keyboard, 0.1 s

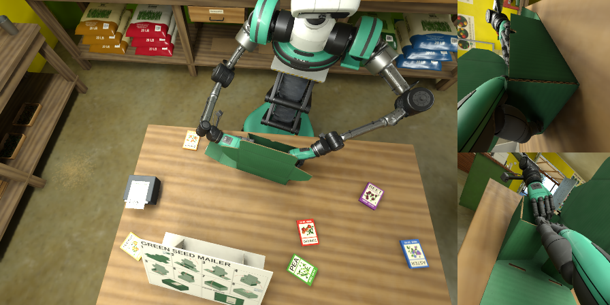R 33 984 449, 47 88 -10, 77 -46 -43, 27, tips 50 105 74, 26 141 100, 4 153 102, -17 145 97, -39 122 86. L 234 967 341, -31 75 -58, 94 15 -32, 5, tips 13 -34 125, 21 -52 124, 4 -55 124, -12 -57 121, -27 -60 109. Base. Camera 1778, -4 91 41, 100 4 0

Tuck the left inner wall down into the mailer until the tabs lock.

R> z3 L> f6 x5 thumb 4 -1 0 index 0 -2 1 middle 0 -2 2
